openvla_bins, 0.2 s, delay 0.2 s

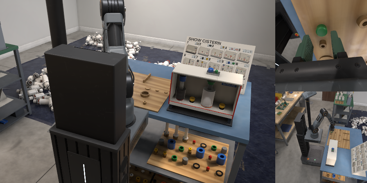R -162 -16 1366, -4 88 47, 38 -43 82, 41. Base. Camera 701, 3 -87 -48

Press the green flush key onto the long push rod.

127 135 134 129 129 128 111 128 128 128
